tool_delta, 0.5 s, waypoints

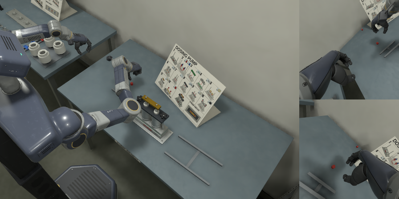R -109 1142 1056, 0 100 0, 55 0 83, 36, tips 14 21 124, 24 72 125, 6 72 125, -10 40 66, -21 39 60. L -393 1016 1138, 0 100 0, -79 0 -61, 32, tips 15 -23 124, 23 -70 125, 6 -71 125, -10 -40 66, -21 -39 59. Base. Camera 2123, 0 79 61, 100 0 0

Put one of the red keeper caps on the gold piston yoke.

R529522565499500497499t500500500r500500500l500500500 L500500500500500500501t501500499i500500500m500500500r500500500l500500500
